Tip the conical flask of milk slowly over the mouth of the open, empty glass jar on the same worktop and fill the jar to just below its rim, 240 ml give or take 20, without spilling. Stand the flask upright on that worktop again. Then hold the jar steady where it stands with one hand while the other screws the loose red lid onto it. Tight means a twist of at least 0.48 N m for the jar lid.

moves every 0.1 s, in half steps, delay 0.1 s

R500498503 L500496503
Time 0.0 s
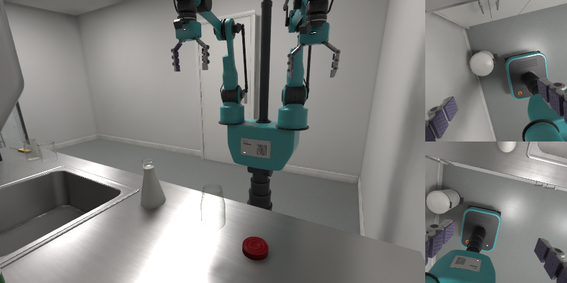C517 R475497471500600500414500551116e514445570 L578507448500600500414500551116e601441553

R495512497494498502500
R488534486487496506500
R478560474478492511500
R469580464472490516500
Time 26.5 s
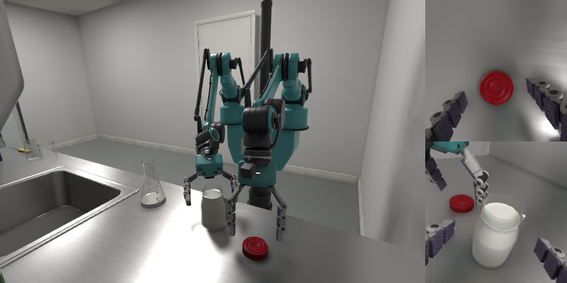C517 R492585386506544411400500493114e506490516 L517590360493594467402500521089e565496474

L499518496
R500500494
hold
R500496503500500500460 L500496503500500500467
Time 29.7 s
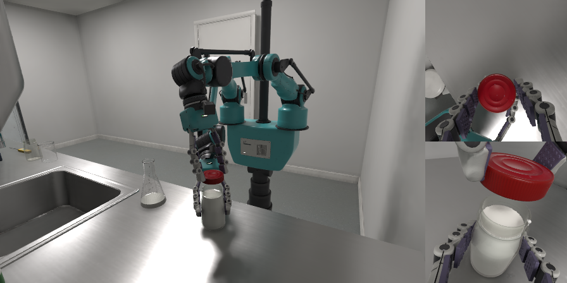C517 R492586383506544410400500493063e506493514 L493560383521594473421500439058e548495484

hold
hold
hold
hold
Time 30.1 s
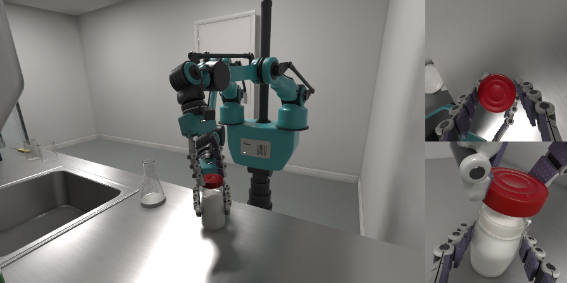C517 R492586383506544410400500493063e506493515 L492563384522594474423500436058e547498484

hold
hold
L503498503
hold
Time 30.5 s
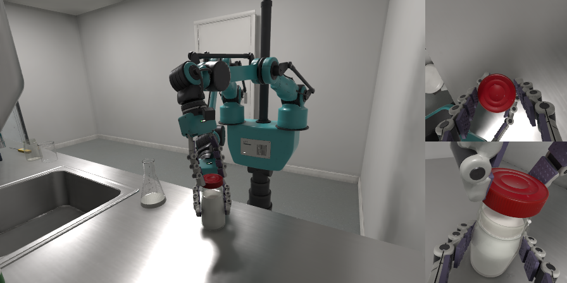C517 R492586383506544410400500493063e506493515 L492563384522594474423500436058e547498484

hold
hold
L501504504
L500514506
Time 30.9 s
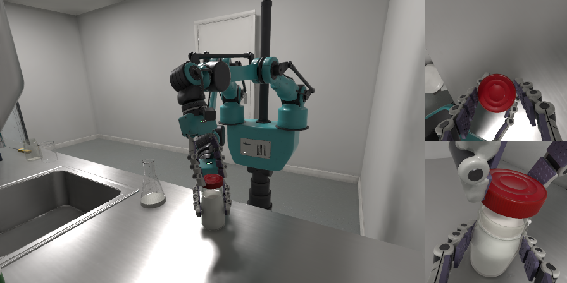C517 R492586383506544410400500493063e506493515 L493563384522594474423500436058e547498484

L500520506
L500520506
L500518503
L500516503
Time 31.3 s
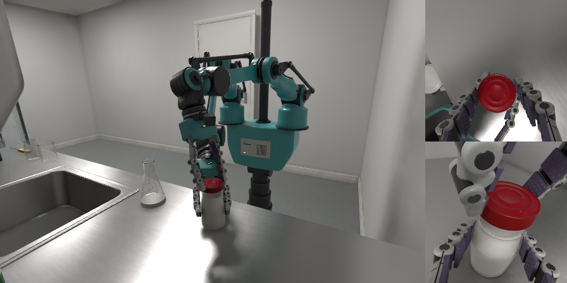C517 R492586383506544410400500493063e506493515 L492567384522594473423500436058e547498484

L500514503
L503510503500502500500
L503504503500514500500
R500496500500500500500 L501504502500528500500
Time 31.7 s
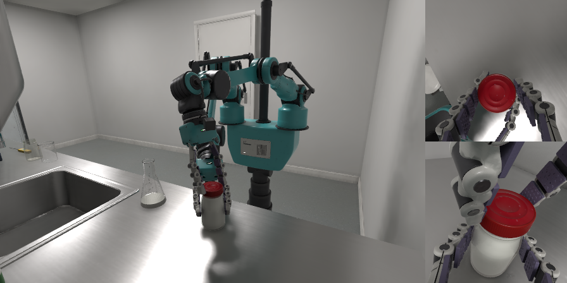C517 R492586383506544410400500494063e506493514 L492569384521594473423500437058e547498484

L501504502502548499500
L501504502502562499500
L501504502500574500500
L501504502500582500500
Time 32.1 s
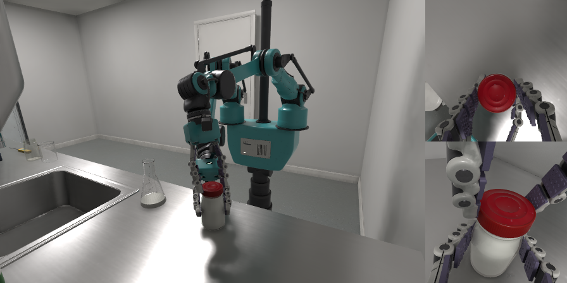C517 R492586383506544410400500494063e506493514 L492569384514594468408500460058e550491486

L501504502502586499500
L501502502502588499500
L501502502500588500500
L501502502500588500500
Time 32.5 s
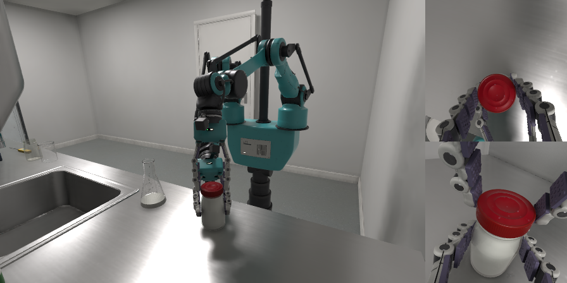C517 R492586383506544410400500494063e506494514 L493569384497594466400500508058e555481488

L501500502500588500500
L501500502500588500500
L501500502500586500500
L501498502499586498500
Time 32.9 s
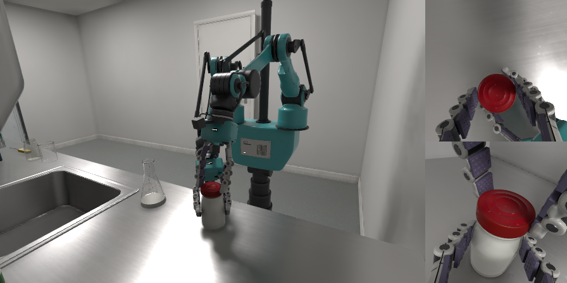C517 R492586383506544410400500494063e506493514 L493569384481594472417499555058e560478488

L500498503499588498500
L500500503500588500500
L500500503500588500500
L500500503500588500500
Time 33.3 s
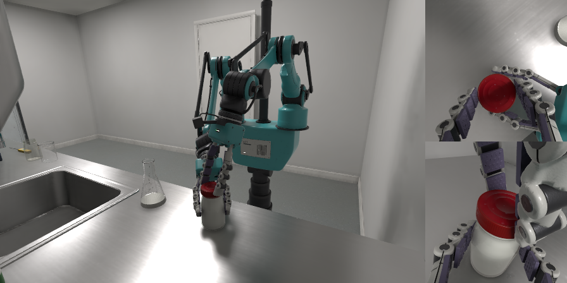C517 R492586383506544410400500494063e506493514 L493569384469594484453500588058e563480484

L500498503500584500500
L500498503500576500500
L501498504500562500500
R500496503 L501498504500548500516
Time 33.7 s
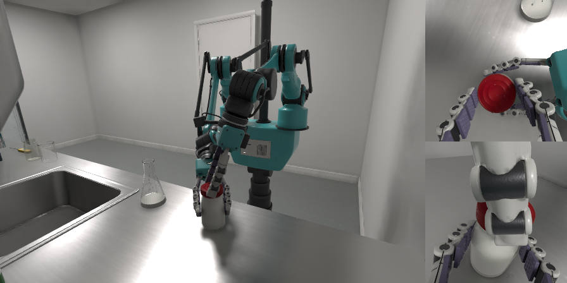C517 R492586383506544411400500494063e506493515 L493569384466594500498500600058e563488478

L501498504500530500500
hold
hold
hold
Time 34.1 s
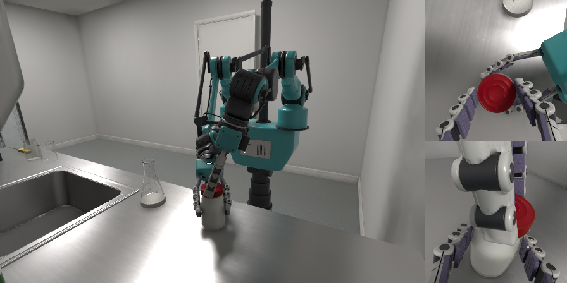C517 R492586383506544410400500494063e506493515 L493569384466594505515500599058e563494475

hold
hold
hold
L500496503500498500500
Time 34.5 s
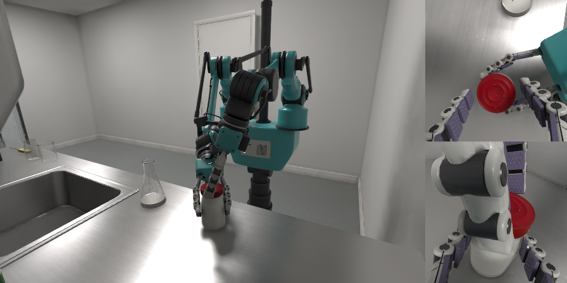C517 R492586383506544411400500494063e506493515 L493569384466594506515499599074e563494475

L500496503499482498500
L500496503499460498500
L498496504499426498500
L500496506500400500500
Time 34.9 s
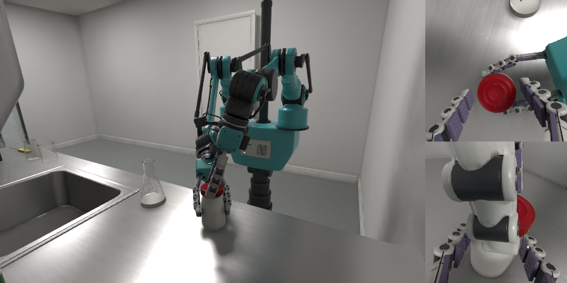C517 R492586383506544411400500494063e506493515 L493569384466594501501500600074e563492477

L500496506498382501500
L500496506498374501500
L498496504500372500500
L500496503500372500500
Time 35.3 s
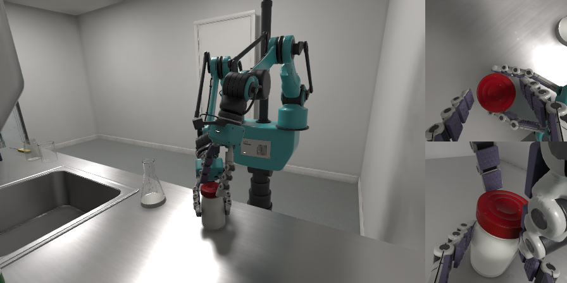C517 R492586383506544410400500494063e506493514 L493569384473594479439500579074e563480484

L498494501499372498500
L497496503499372498500
L497496503499370498500
L498496501499372498500
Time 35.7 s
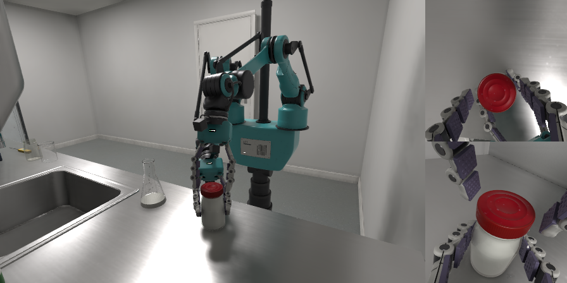C517 R492586383506544411400500494063e506493514 L493569384494594467402500517074e558479488

L500496503499382498500
L501496504499396498500
L501496504497420500500
L501496504497442500473
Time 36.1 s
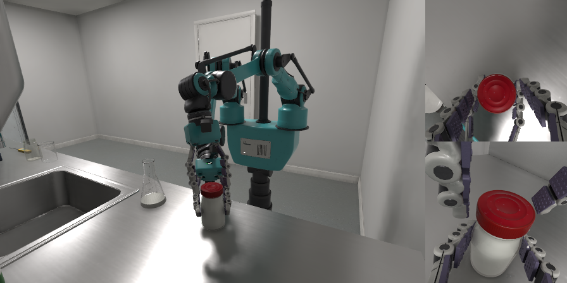C517 R492586383506544411400500494063e506493515 L492569384516594471412500453074e550491486

L501496504497466500500
L501496504500484500500
hold
hold
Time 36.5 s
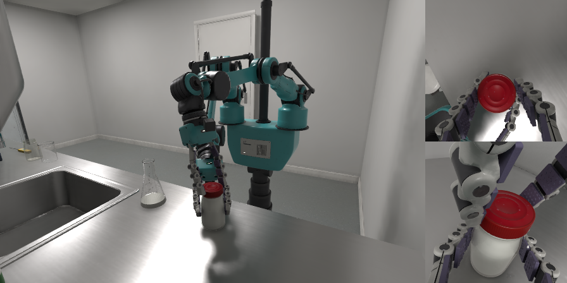C517 R492586383506544411400500493063e506493515 L492569384522594473423500436058e547498484

hold
L503498503500502500500
L503498503500514500500
L503498503500528500500
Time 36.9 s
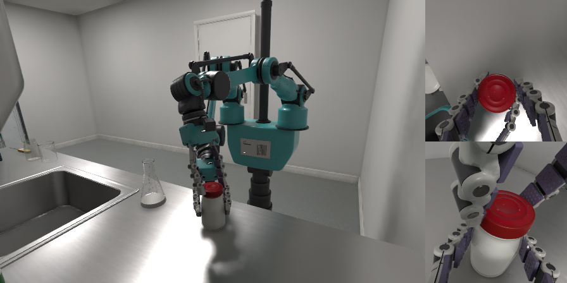C517 R492586383506544410400500494063e506493515 L492569384521594473423499437058e547498484

L501498502502548499500
L501498502502562499500
L501498502502574499500
L503498503500580500500
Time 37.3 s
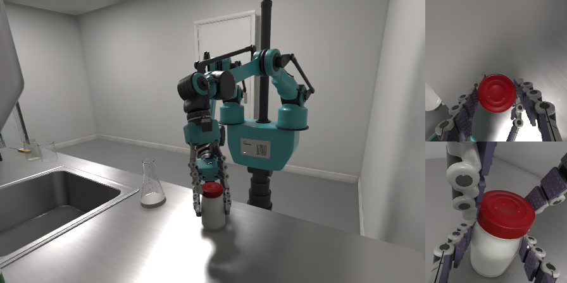C517 R492586383506544411400500494063e506493515 L492569384514594469408500460058e550491486

L503498503500584500500
L503498503500584500500
L501498502502584499500
L501498502500584497500
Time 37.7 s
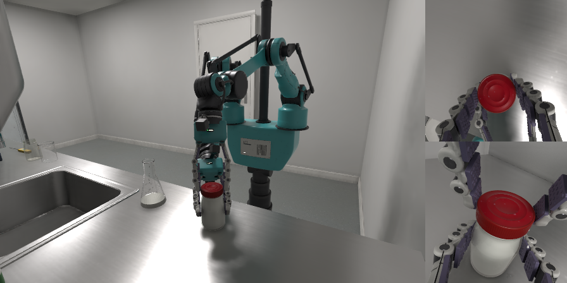C517 R492586383506544410400500494063e506493514 L493569384497594466400499507058e555481488

L501498502499584498500
L503498503500584500500
L501498502500584500500
L501498502500584500500
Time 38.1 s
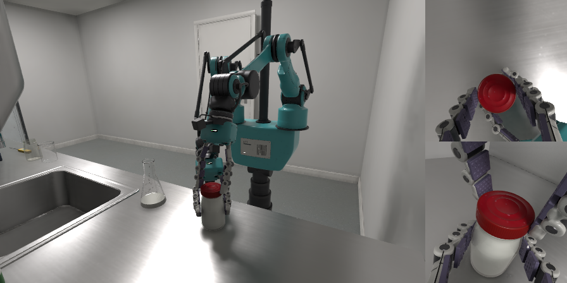C517 R492586383506544411400500494063e506493515 L493569384481594471415499553058e560478488

L501498502499584498500
L500498503499584498500
L500498503499582498500
L501498502500582500500
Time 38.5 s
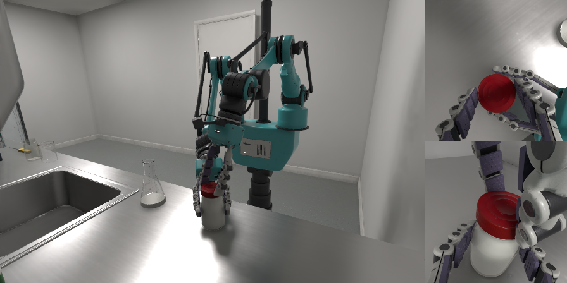C517 R492586383506544410400500494063e506493515 L493569384470594483450500586058e563480485

L501498502500578500500
L501498502500572500500
L501498504499562498500
L501498504500552500500
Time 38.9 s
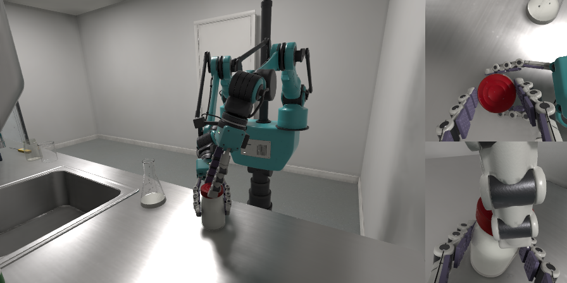C517 R492586383504544410400500495063e506493515 L493569384466594497490499599058e564486479

L501498504500542500500
L501498504500534500500
hold
hold
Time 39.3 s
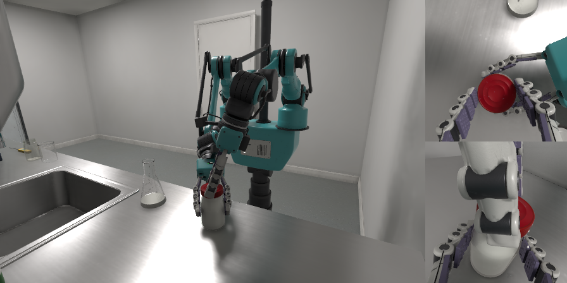C517 R492586383503544410400500497063e506493515 L493570384466594504510500600058e563492476

hold
L501498504499510498500
hold
hold
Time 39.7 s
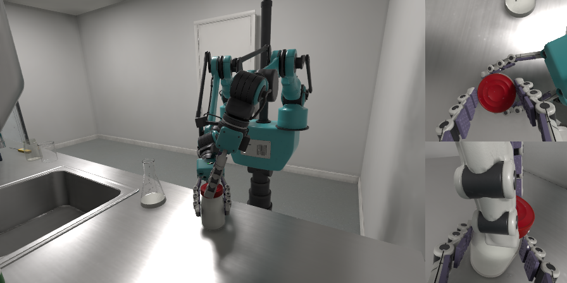C517 R492586383503544410400500497063e507493514 L493570384466594504512500599058e563493476

hold
R501498502500492500540 L500498503500508500527
R501498502500492500540
R501498502500492500540
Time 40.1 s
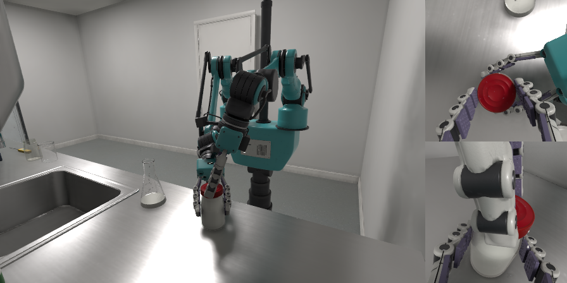C517 R492586383503544410400500496063e507493514 L493570384466594504513500599062e563493476

R500496503499496498539
hold
hold
R500492513500498500500 L504484502
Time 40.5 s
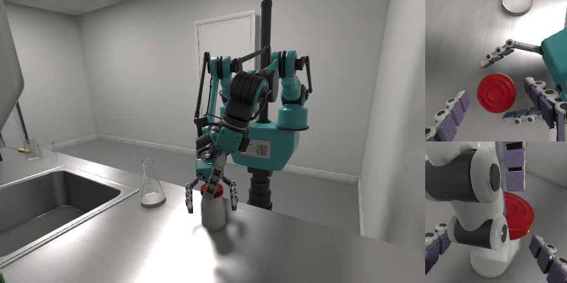C517 R492586383505544410400500494104e506493514 L493570384466594505515500599085e563494475

R499484527 L511464501
R498472552 L521438500
R496460575 L530414501
R495452592 L534402500
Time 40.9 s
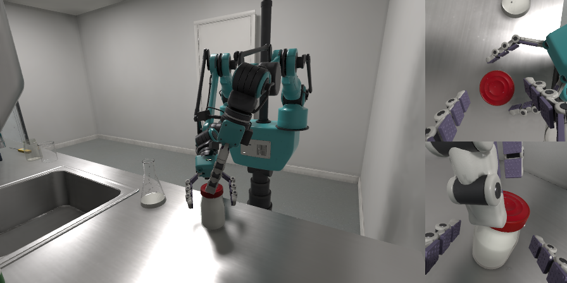C517 R492584387506544410400500493104e506490516 L495564383466594505515500599085e564492476

R492448602 L536398498
R493450599 L533408498
R494456587 L527420498
R497466564 L518442500
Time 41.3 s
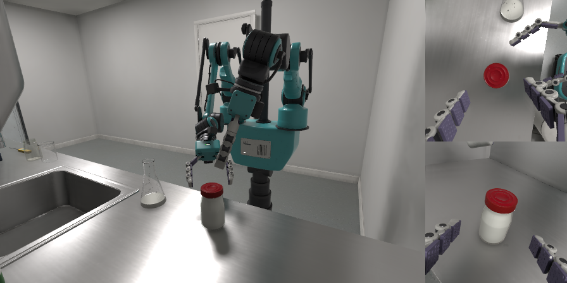C517 R491576403506544410400500493104e505478524 L501548383466594505515500599085e567487477

R497480537 L510466502
hold
hold
hold
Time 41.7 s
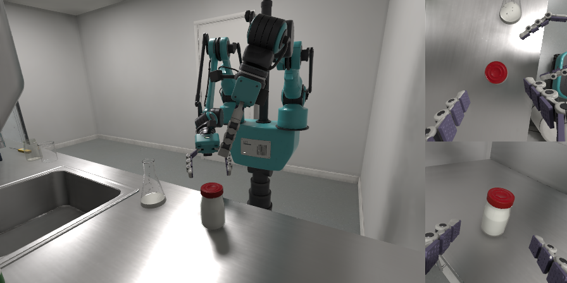C517 R491573410506544410400500493104e505472528 L502543382466594505515500599085e568486477

hold
hold
hold
L500496503
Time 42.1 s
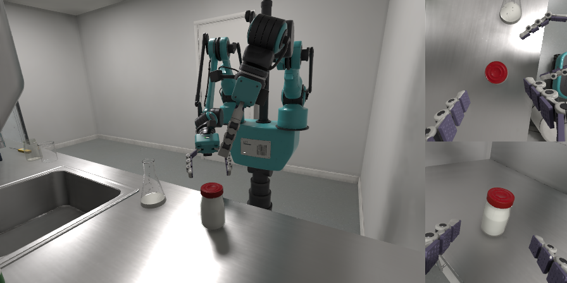C517 R491573410506544410400500493104e505472528 L502543382466594505515500599085e568486477

hold
hold
hold
hold
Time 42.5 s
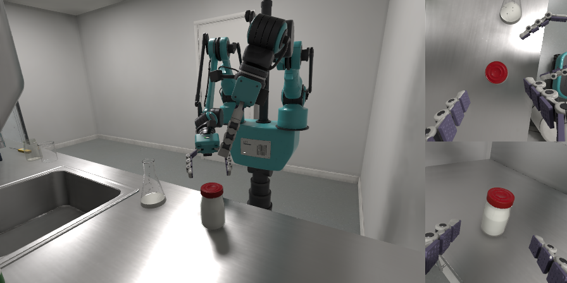C517 R491573409506544410400500493104e505472528 L502543382466594505515500599085e568486477

hold
hold
hold
hold
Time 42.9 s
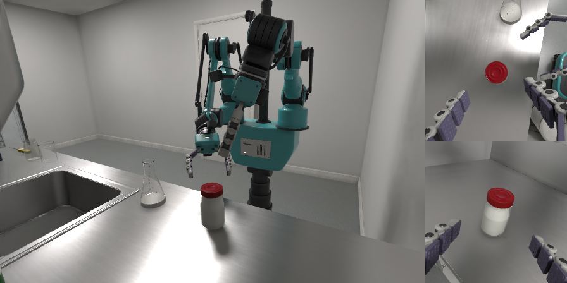C517 R491573409506544410400500493104e505472528 L502543382466594505515500599085e568486477

hold
hold
hold
hold
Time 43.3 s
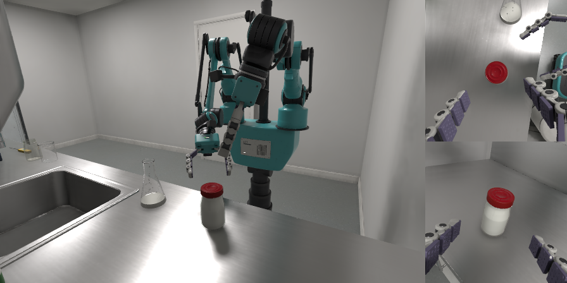C517 R491573409506544410400500493104e505472528 L502543382466594505515500599085e568486477

hold
hold
hold
hold
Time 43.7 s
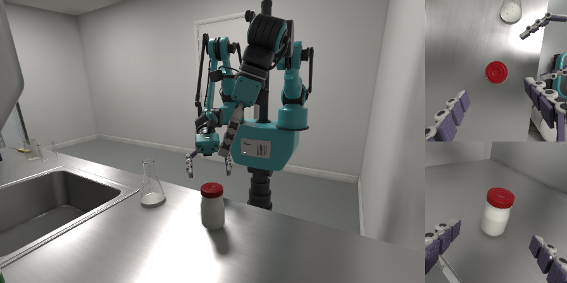C517 R491573409506544410400500493104e505472528 L502543382466594505515500599085e568486477

done
